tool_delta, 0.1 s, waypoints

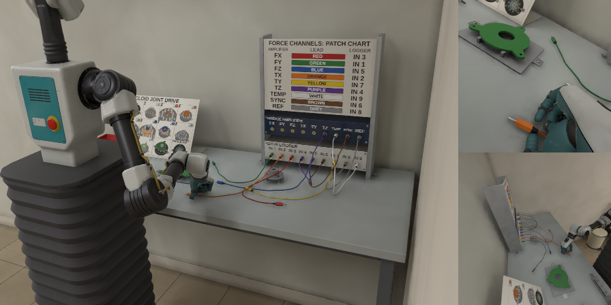R -166 737 1433, -26 96 7, 29 1 96, 10, tips 17 30 106, 18 65 108, 6 44 74, -10 40 66, -21 39 60. Base. Camera 736, -2 36 93, 100 5 0

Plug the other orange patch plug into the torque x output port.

R498500503500500500499t500499500i499500500m500500500r500499501l500500500 B500501500
